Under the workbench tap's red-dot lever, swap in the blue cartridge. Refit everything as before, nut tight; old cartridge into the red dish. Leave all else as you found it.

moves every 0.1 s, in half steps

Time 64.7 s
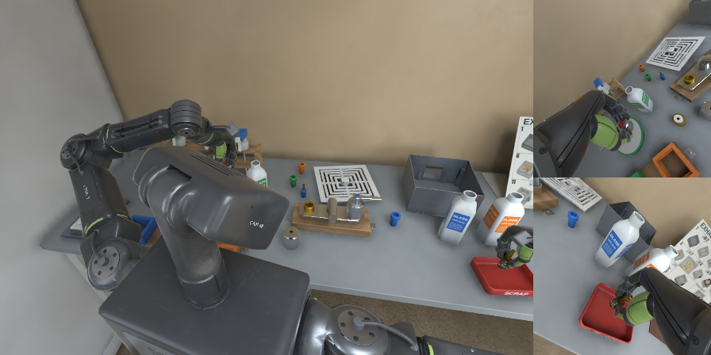C538 R649661355500600500518500598013t515534624i524561625m506563625r490542556l478542551e603620271 L469619415500600500463500407017t515473624i524441625m505440625r490457556l478459551e386594398

R531506482498506500500
R512500493500504500500
R502498498
R498498500500500498500
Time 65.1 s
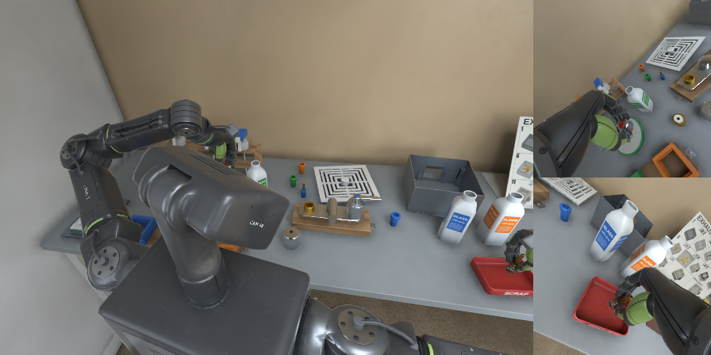C538 R652662353499600500521500598013t515534624i524561625m506563625r490543555l478542550e603620272 L469619415500600500463500407017t515473624i524441625m505440625r490457556l478459551e385594398

hold
hold
R496502500 Lt501482495
R494512502
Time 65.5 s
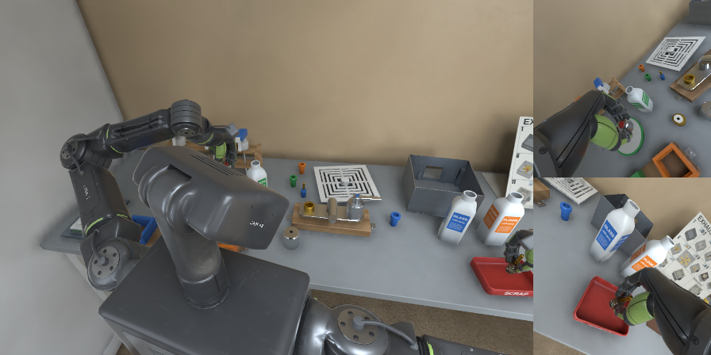C538 R652662353500600500520500598013t515534624i524561625m506563625r490543555l478542550e603620271 L469619415500600500463500407017t515473624i524441625m505440625r490457556l478459551e385594398

R496528502
R498538500
R498536500
R496526500t501507498i500497500
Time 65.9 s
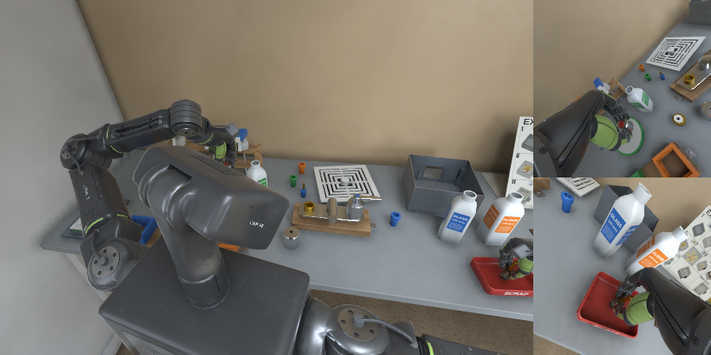C538 R651670354500600500521500598013t515534624i524561625m506563625r490543555l478542550e603621271 L469619415500600500463500407017t515473624i524441625m505440625r490457556l478459551e385594398

R496512500t500502500i500499500m500499500
Rt500499500i500501500m500501500
Rt500497500i500503500m500503500
Rt500495500i500505500m500505500
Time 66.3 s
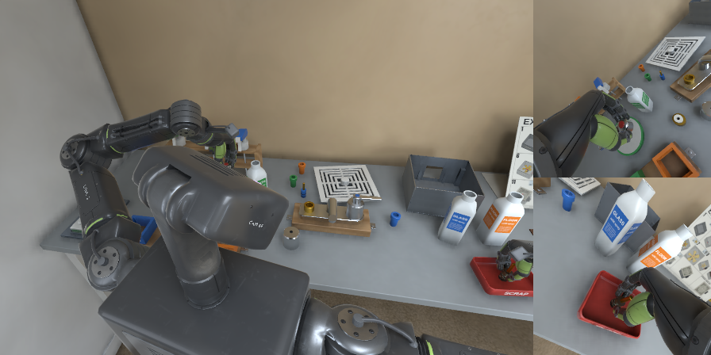C538 R651672354500600500521500598018t515531624i524563625m507565625r490543555l478542550e603621271 L469619415500600500463500407017t515473624i524441625m505440625r490457556l478459551e385594398

Rt500491500i500508500m500508500r500499504l500498504
Rt500493500i500506500m500504500l500499503
R498496500t500496500r500498507l501498505
Rr500499503l501499502
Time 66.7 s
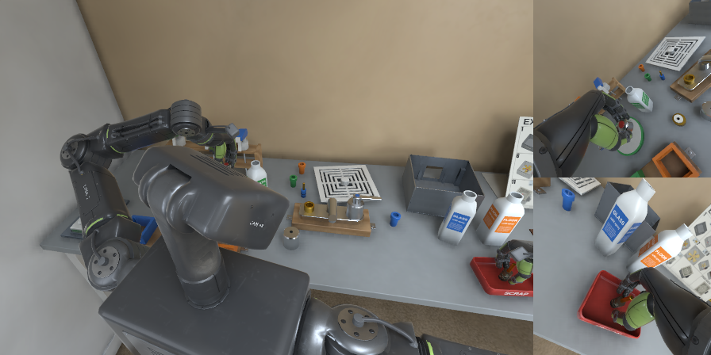C538 R651672354500600500521500598031t515524624i524570625m507570625r490541561l478540555e603621271 L469619415500600500463500407017t515473624i524441625m505440625r490457556l478459551e385594398

Rr500500502l500500502
Rr500500502l500500502
Rr500501503
Rr500500502
Rr500500502l500500502
hold
R496498502l501500501
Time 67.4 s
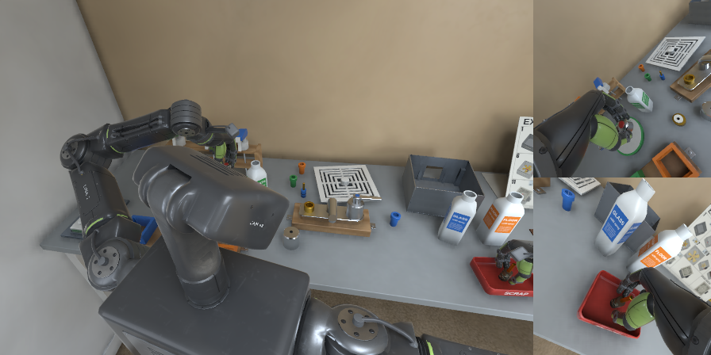C538 R651672354500600500521500598031t515523624i524570625m507570625r490541565l478540559e603621271 L469619415500600500463500407017t515473624i524441625m505440625r490457556l478459551e385594398

Rr500499501
R496496502l501499501
hold
hold
hold
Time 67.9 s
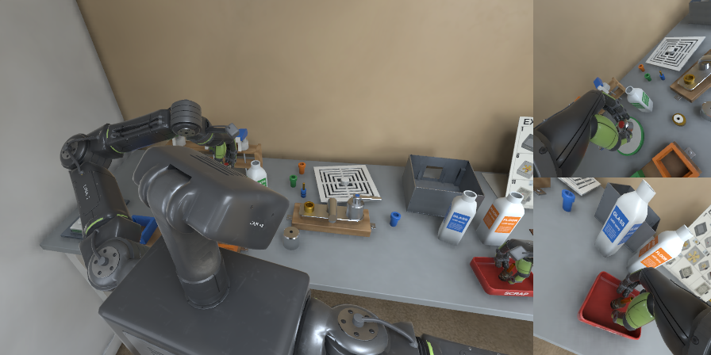C538 R651671354500600500521500598031t515523624i524570625m507570625r490540566l479539560e603621271 L469619415500600500463500407017t515473624i524441625m505440625r490457556l478459551e385594398

R498484500
R500466500m500501501
R500442500
R496426502
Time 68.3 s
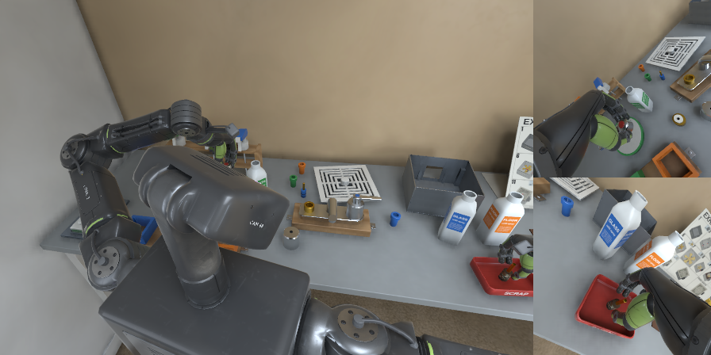C538 R651665354500600500520500598032t515523624i524570625m507571626r490540566l479539560e603620271 L469619415500600500463500407017t515473624i524441625m505440625r490457556l478459551e385594398

R487416509500496500500 Lt503482495
R475418518500492500500
R454430533500492500500
R435444548500492500500
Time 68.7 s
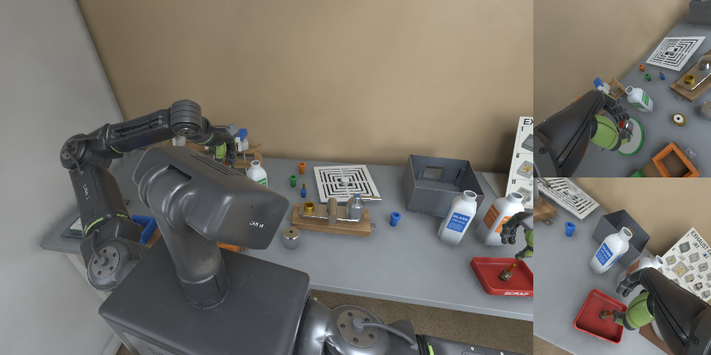C538 R646649358500600500516500599032t515523624i524570625m507571626r490540566l479539560e604619275 L469619415500600500463500407017t515473624i524440625m505440625r490457556l478459551e385594398

R422462557500492500500
R416478561500492500500
R412488563500490500500
R414492563500490500500e508500535
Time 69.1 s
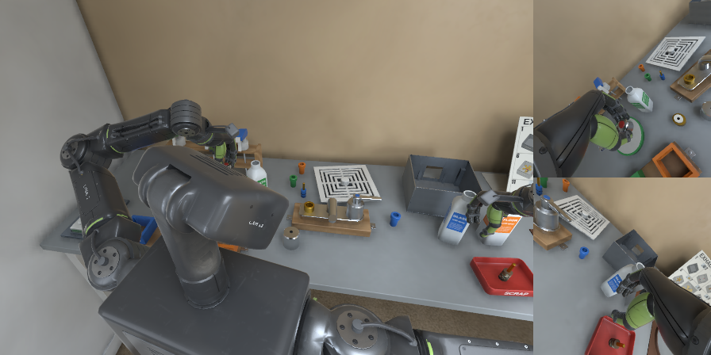C538 R628643371500600500509500600032t515523624i524570625m507571626r490540566l479539560e605619281 L469619415500600500463500407017t515473624i524440625m505440625r490457556l478459551e386594398

R414492563502490500500e505498540
R412492563502490500500e505500546
R412494563500490500500e505500552
R412494563500490500500e500500558
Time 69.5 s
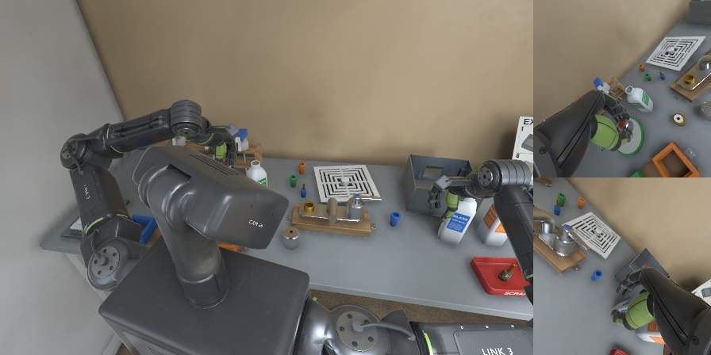C538 R612642383500600500503500600032t515523624i524570625m507571626r490540566l479539560e606619291 L469619415499600500463500407017t515473624i524440625m505440625r490457556l478459551e386594398

R412492563500492500500e500500562
R414492563500492500500e494500568 Lt501482495m501507497
R414494563502490500500e492498572
R412494563502490500500e486496571
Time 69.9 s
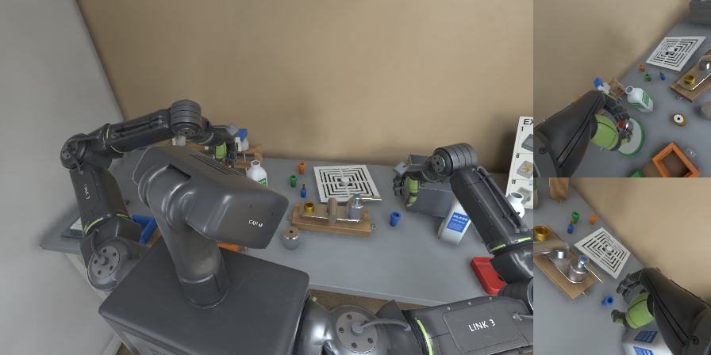C538 R592642399500600500495500600032t515523624i524570625m507571626r490540566l479539560e605619306 L469619415500600500463500407017t515473624i524441625m506440625r490457556l478459551e386594398

R412492561502490500500e484496571
R414492561500490500500e477496577
R414494561500490500500e473496576
R414494561500492500500e467490576
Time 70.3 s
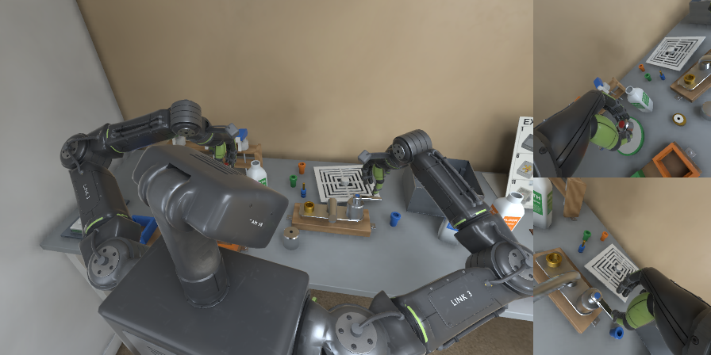C538 R573641413500600500488500599032t515523624i524570625m507571626r490540566l479539560e600618322 L469619415500600500463500407017t515473624i524441625m507440625r490457556l478459551e386594398

R414492561502492500500
R412494561502490500500
R414492561502490500500
R416496561500490500500
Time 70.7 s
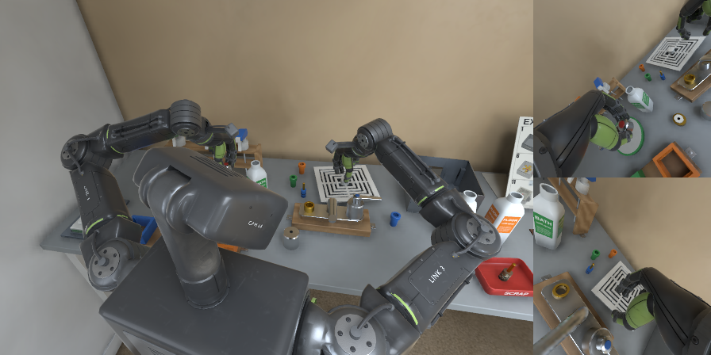C538 R554640427500600500481500598032t515523624i524570625m507571626r490540566l479539560e591616339 L469619415500600500463500407017t515473624i524441625m507440625r490457556l478459551e386594398

R416502561500492500500
R416512559502492500500
R425528551502490500500e445506553
R437546542502490500500e453516541
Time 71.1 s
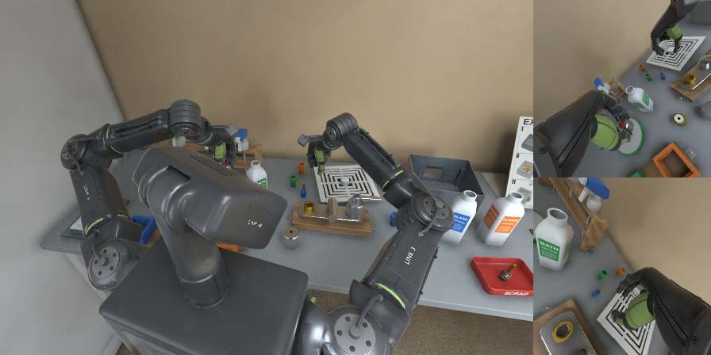C538 R539642438500600500475500597032t515523624i524570625m507571626r490540566l479539560e578616353 L468619415500600500463500407017t515473624i524441625m507440625r490457556l478459551e386594398

R458560529502492500500e470526526
R473566518502494500500
R488554507502496500500
R496536500
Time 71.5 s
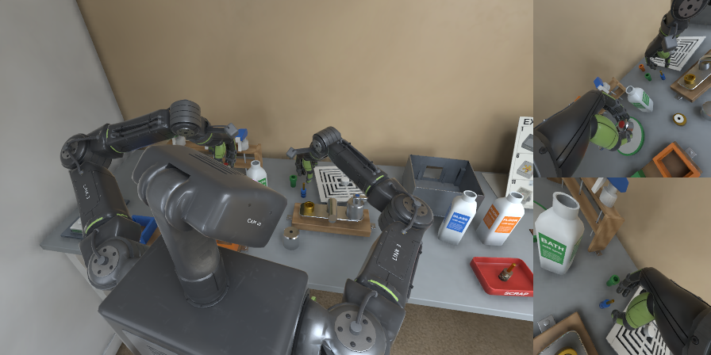C538 R530656445500600500470500595032t515523624i524570625m507571626r490540566l479539560e573622357 L468619415500600500463500407017t515473624i524441625m507440625r490457556l478459551e385594398

R502516498500498500500
hold
R500498498
hold
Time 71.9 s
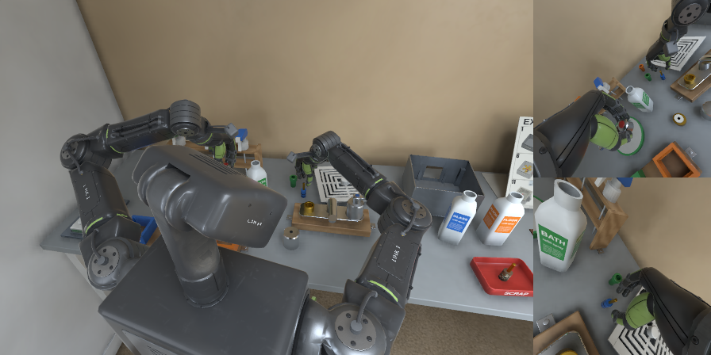C538 R530658445500600500469500595032t515523624i524570625m507571626r490540566l479539560e573623357 L468619415500600500463500407017t515473624i524441625m507440625r490457556l478459551e385594398

hold
hold
R502496496
R504496494
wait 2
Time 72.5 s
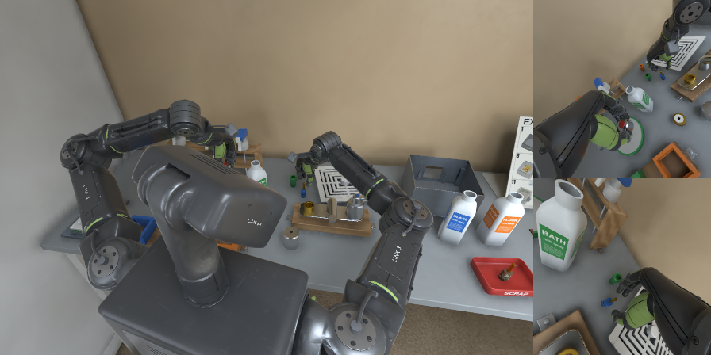C538 R530658445500600500469500595032t515523624i524570625m507571626r490540566l479539560e573623356 L468619415500600500463500407017t515473624i524441625m507440625r490457556l478459551e385594398

hold
R500498502502514500500
R500498504502530500500
R498498504502536500500 Lt503481495
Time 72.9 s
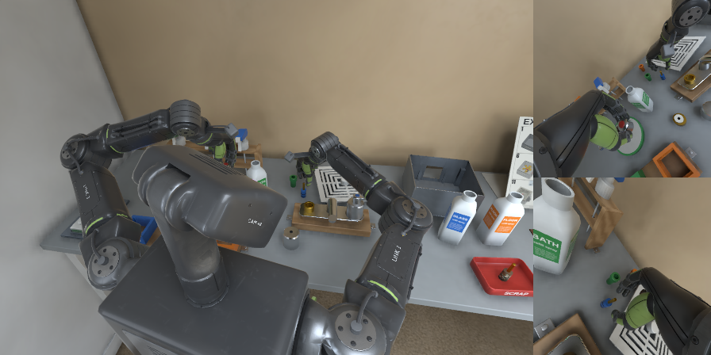C538 R530658445500600500479500598032t515523624i524570625m507571626r490540566l479539560e573623357 L468619415500600500463500407017t515473624i524441625m507440625r490457556l478459551e385594398

R498498504500534500500
R500498504500534500500
R500498504500534500500
R500498504502536500500
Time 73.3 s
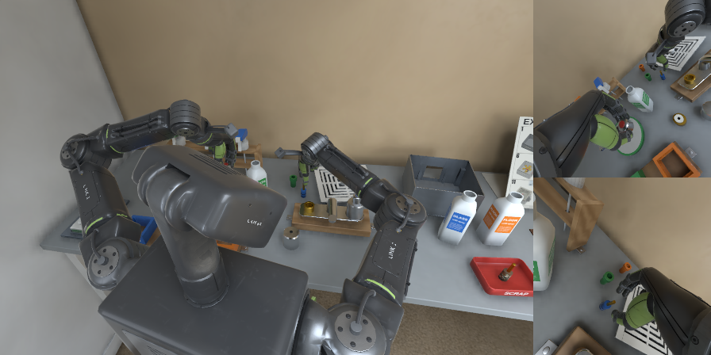C538 R530659447500600500505500600032t515523624i524570625m507571626r490540566l479539560e570622359 L468619415500600500463500407017t516473625i524440625m507440625r490457556l478459551e385594398

R500498504502534500500e481488513
R498496502500520500500
hold
hold
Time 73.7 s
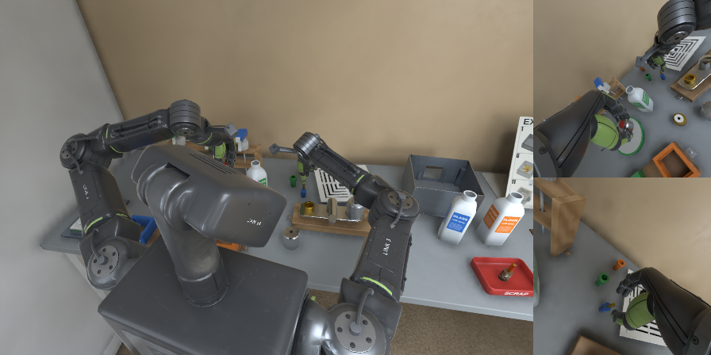C538 R530658448500600500521500598032t515523624i524570625m507571626r490540566l479539560e567620360 L468619415500600500463500407017t516473625i524440625m507440625r490457556l478459551e385594398

hold
hold
R502510496
R502522496
R502536496
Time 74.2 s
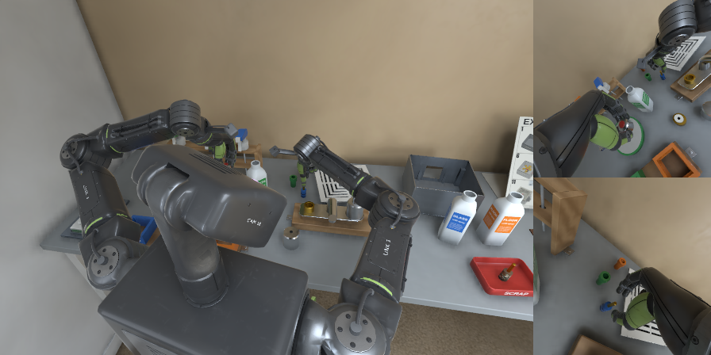C538 R530661448500600500521500598032t515523624i524570625m507571626r490540566l479539560e568621360 L468619415500600500463500407017t516473625i524440625m507440625r490457556l478459551e385594398

R500544498
R500546498
R500540498t500505500i500495500m500494500
R502524496 Lt501482495i498509497
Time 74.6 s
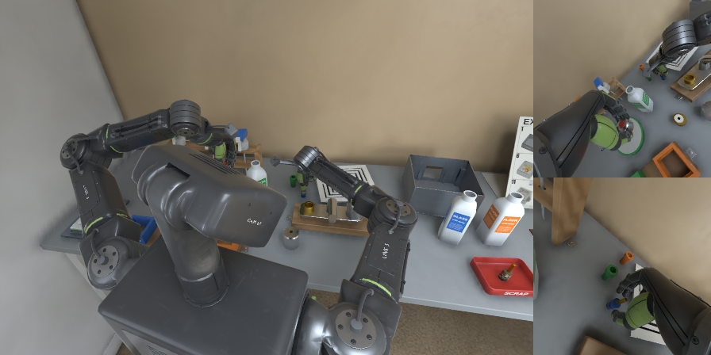C538 R530671448500600500521500598030t515525624i524569625m507570626r490540566l479539560e567627360 L468619415500600500463500407017t516473625i524440625m507440625r490457556l478459551e385594398

R502510498t500505500i500495500m500494500
Rt500504500i500495500m500494500
R500500498t500504500i500495500m500494500
Rt500504500i500495500m500494499
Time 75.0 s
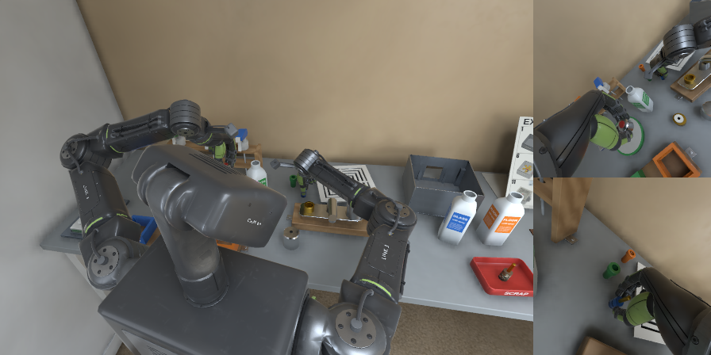C538 R530672448500600500521500598016t515530624i524562625m507561626r490540566l479539560e567628360 L468619415500600500463500407018t516473625i524440625m507440625r490457556l478459551e385594398

Rt500499500i500495500m500494499
Rt500503499i499499499m500498499
Rt501509498i499498499m500498499r500501498l500501498
Rt501514496i499497498m499497498r500500497l501500497
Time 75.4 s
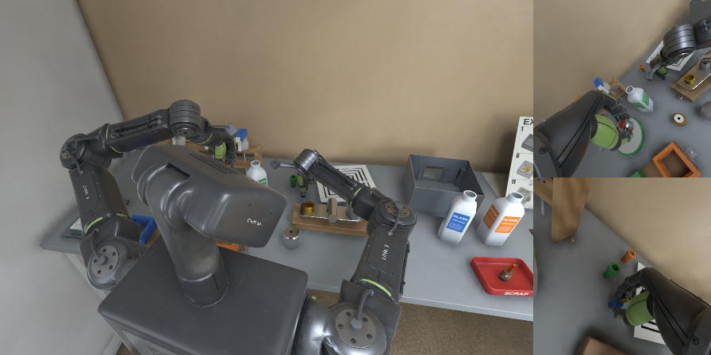C538 R530672448500600500521500598015t515530625i524560625m507559626r490540566l479539560e567628360 L468619415500600500463500407018t516473625i524440625m507440625r490457556l478459551e385594398

Rm499495498r500500497l501500497
Ri499493498m499494497r500500497l501500497
Rr500500497
Rr500500497l500500498
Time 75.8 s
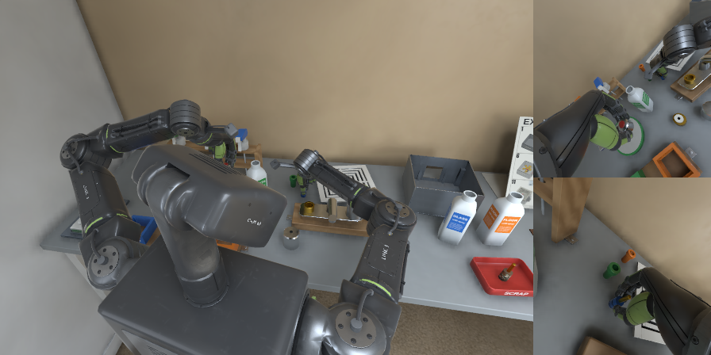C538 R530673448500600500521500598012t515533624i524561625m506559625r490540562l480539556e567628360 L468619415500600500463500407018t516473625i524440625m507440625r490457556l478459551e385594398

R500486496r500500497l500500498
R500472496500496500500
R502452496500484500500r500501497l500501498
R502440494500474500500e517468491
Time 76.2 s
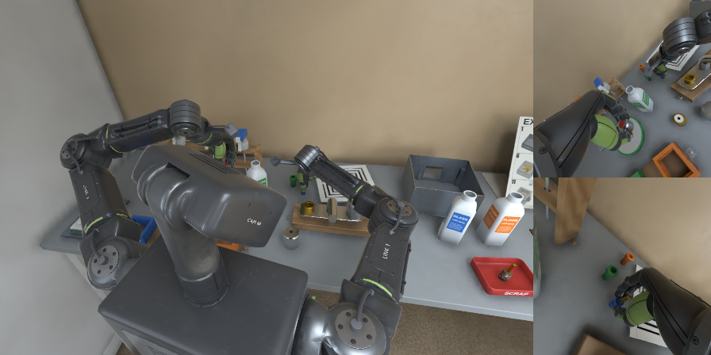C538 R530667447500600500516500599012t515532624i524560625m506559625r490540559l479540553e568625359 L468619415500600500463500407018t516473625i524440625m507440625r490457556l478459551e385594398

R503436488500468500500
R501436478500466500500m500495498r499501499l500501499
R502438470500466500500
R502446460500466500500
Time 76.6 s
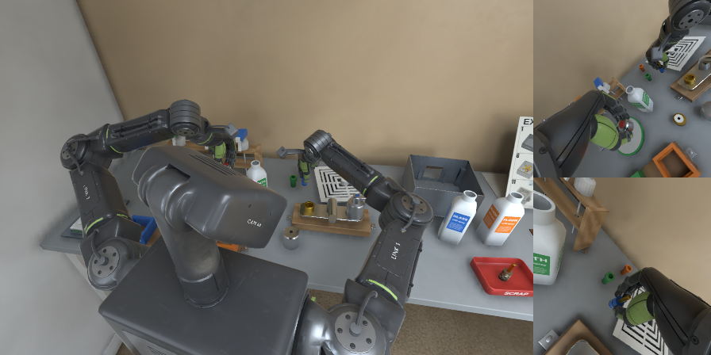C538 R530654443500600500491500600012t515532624i524560625m506559625r490541557l478541552e573619356 L468619415500600500463500407018t516473625i524440625m507440625r490457556l478459551e386594398

R503458452500466500500r500501499l500501499
R503466444498466500500
R504476438498466502500
R504484434500466502500
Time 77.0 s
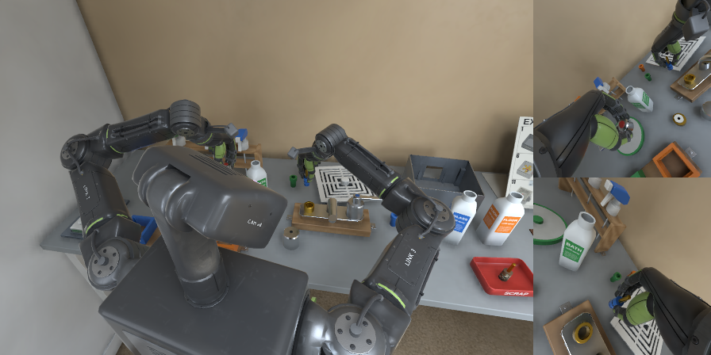C538 R530647434501600500469500595012t515532624i524560625m506559625r490542556l478542551e581618350 L468619415500600500463500407018t516473625i524440625m507440625r490457556l478459551e386594398

R504494434500466500500
R502500436498466500500
R501514448498470502500e526512470
R502524464498474502500
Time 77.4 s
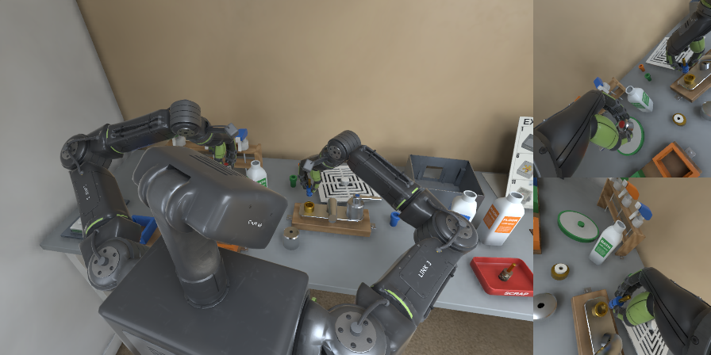C538 R531647419500600501444499583012t515532624i524560625m506559625r490542556l478542551e588621342 L469619415500600500463500407018t516473625i524440625m507440625r490457556l478459551e386594398

R501530480498484500500
R500528492500494500500
R500516498
hold
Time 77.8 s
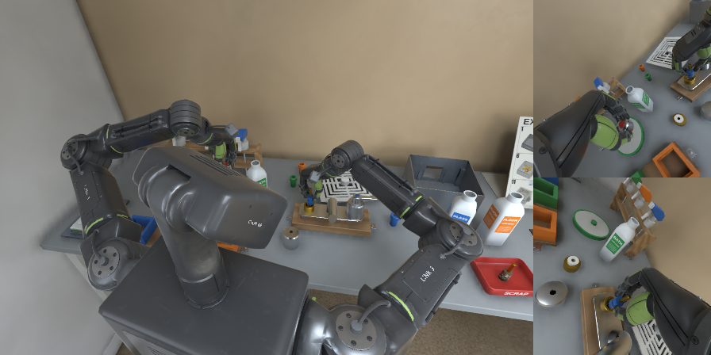C538 R531653417500600500438500578012t515532624i524560625m506559625r490542556l478542551e589624340 L469619415500600500463499407018t516473625i524440625m507440625r490457556l478459551e386594398

hold
hold
R498498498
R496502498
R496506498498500500500t500511497i498493498m501496499r500501499
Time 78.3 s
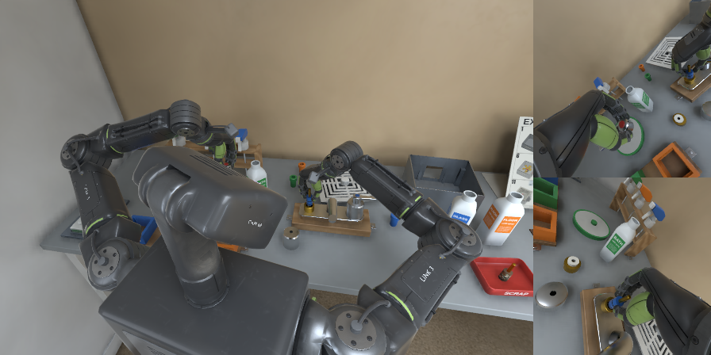C538 R530654417500600500438500579012t515532624i524560625m506559625r490542556l478542551e589625341 L469619415500600500463500407018t516473625i524440625m507440625r490457556l478459551e386594398

R498506498
R500506498
R500508498
R500508498
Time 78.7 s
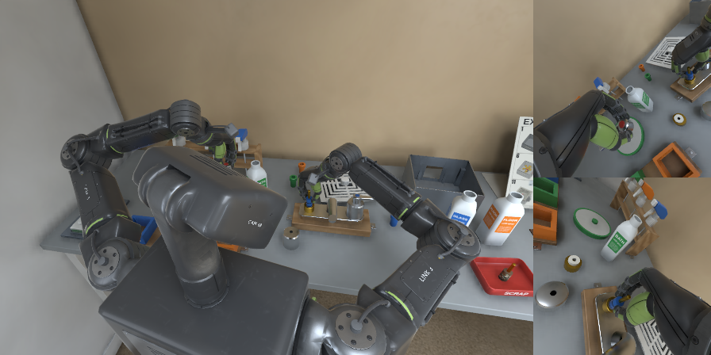C538 R530655417500600499438500579012t514532624i524560626m507559626r490543556l478542551e589625341 L469619415500600500463500407018t516473625i524440625m507440625r490457556l478459551e386594398

R500508498
R500508498
R500508496
R500508496
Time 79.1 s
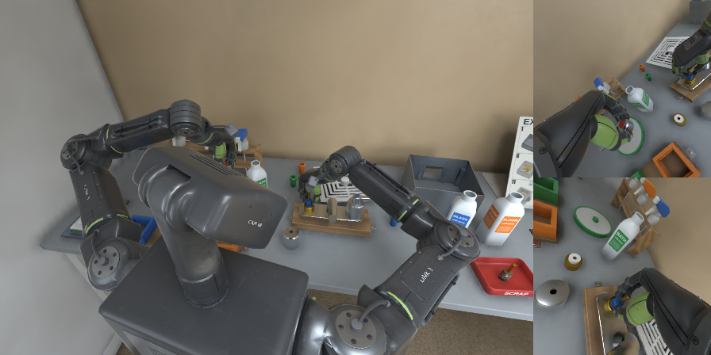C538 R530657417500600500438501579012t514532624i524560626m507559626r490543556l478542551e589626341 L469619415500600500463500407018t516473625i524440625m507440625r490457556l478459551e386594398

R500508496
R500508498
R500508498
R500506496
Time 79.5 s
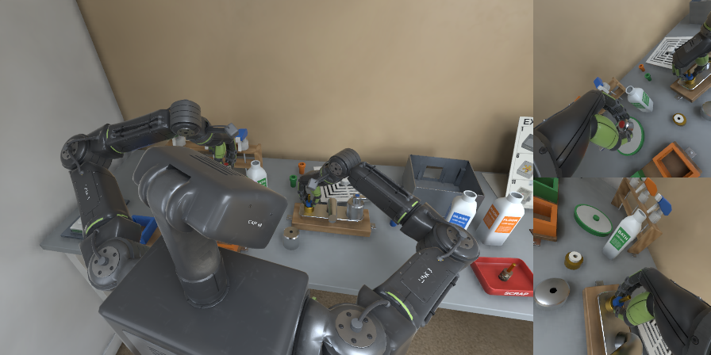C538 R530660417500600499438501579012t514532624i523560625m507559626r490543556l478542551e589628340 L469619415500600500463500407018t516473625i524440625m507440625r490457556l478459551e386594398

R500498498
R500498498
hold
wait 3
Rt502510498
